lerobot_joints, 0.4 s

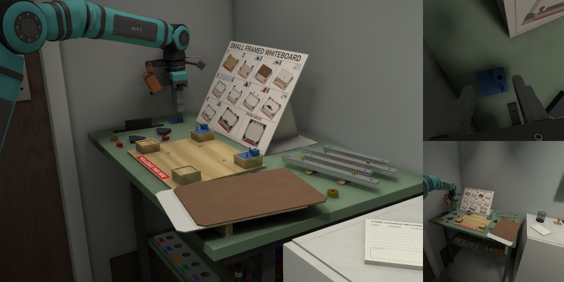R joints -20 23 81 0 76 -145, 835 275 851, 0 0 -100, -27 -96 0, 48. Base. Camera 58 -1116 1258, 52 80 -32, 83 -56 -5
{"j1.pos": -19.5, "j2.pos": 23.1, "j3.pos": 81.0, "j4.pos": 0.1, "j5.pos": 75.6, "j6.pos": -145.0, "grip.pos": 43, "forward.pos": 0.0, "left.pos": 0.0, "turn_left.pos": 0.0}

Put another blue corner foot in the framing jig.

{"j1.pos": -19.5, "j2.pos": 23.7, "j3.pos": 83.2, "j4.pos": 0.0, "j5.pos": 72.8, "j6.pos": -145.8, "grip.pos": 43, "forward.pos": 0.2, "left.pos": -0.1, "turn_left.pos": 0.0}
